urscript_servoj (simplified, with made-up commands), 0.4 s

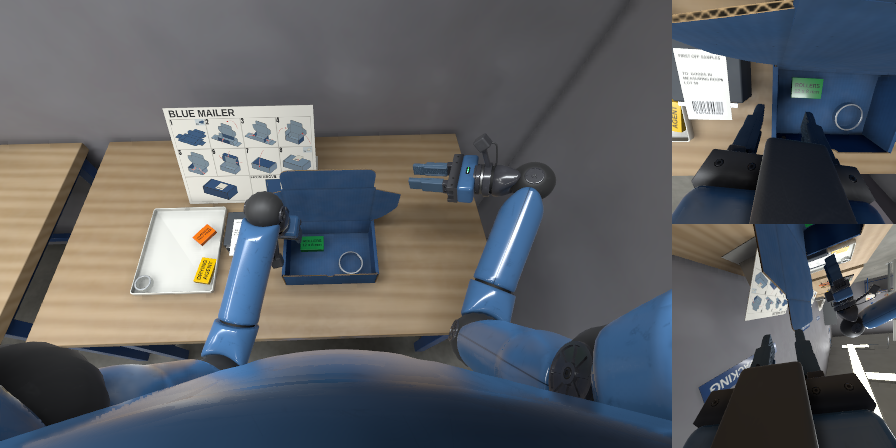R joints 26 11 104 73 -102 113, 524 -200 308, 35 87 -34, -93 37 0, 32. L joints -15 1 111 0 -98 7, 471 114 136, 23 -5 -97, -14 -99 2, 54. Torso joints 819. Base. Head -2 61. Camera 95 -3 876, 48 -2 -88, -3 -100 0
right: servoj([0.4521, 0.1872, 1.8238, 1.2787, -1.7764, 1.9695])
right: rq_move(170)
left: servoj([-0.2575, 0.0109, 1.9349, -0.0086, -1.7035, 0.1207])
left: rq_move(108)
set_torso([0.819])
set_base([0.000, 0.000, 0.0000])
set_head([-0.0332, 1.0680])

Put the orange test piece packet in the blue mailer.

right: servoj([0.4517, 0.1875, 1.8234, 1.2777, -1.7760, 1.9696])
left: servoj([0.1001, 0.0343, 1.8907, 0.1460, -1.7202, -0.4442])
set_base([0.000, 0.000, 0.0001])
set_head([-0.0345, 1.0680])
